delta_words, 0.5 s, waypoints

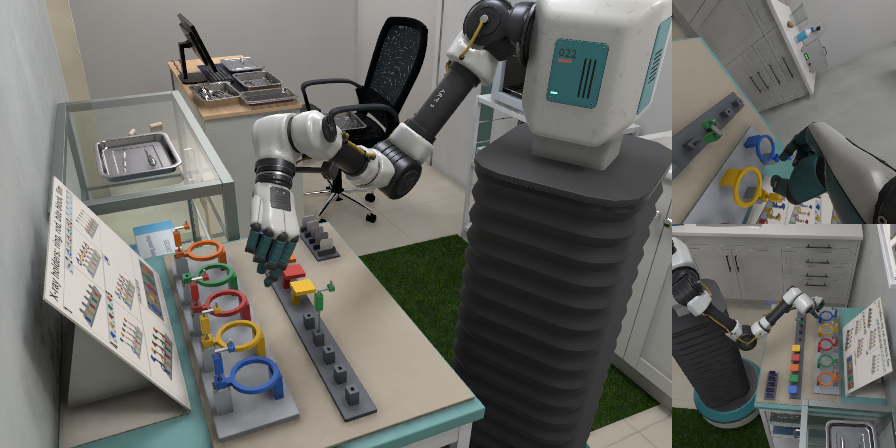R -117 498 756, -36 91 -19, 37 -4 -93, 12, tips 15 27 124, 15 66 126, 6 43 74, -10 40 66, -22 39 60. Base. Camera 686, 0 48 88, 100 1 0

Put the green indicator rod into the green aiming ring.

R right 86 down 24 away 32 tipleft 1 close 1t500500500i500500500m500500500r500500500l500500500 B500500500
